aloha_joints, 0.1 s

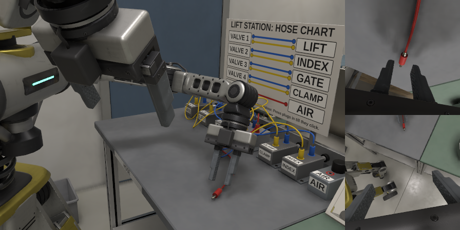R joints 134 68 -100 111 133 -85 -24, 358 -206 317, 10 51 -85, 96 -28 -5, 100. L joints 71 37 -73 83 101 -83 -71, 471 114 42, -18 -44 -88, 92 -39 0, 30. Torso joints 387. Base. Camera 482 -550 431, -18 93 -33, 98 19 0
[1.233, 0.653, -1.270, 1.450, 1.767, -1.451, -1.236, 0.27, 2.339, 1.195, -1.750, 1.943, 2.326, -1.484, -0.412, 0.91, 0.387, 0.000, 0.000, 0.000]

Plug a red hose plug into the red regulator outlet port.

[1.200, 0.641, -1.279, 1.445, 1.743, -1.420, -1.244, 0.27, 2.339, 1.195, -1.750, 1.943, 2.326, -1.484, -0.412, 0.91, 0.387, 0.000, 0.000, 0.000]
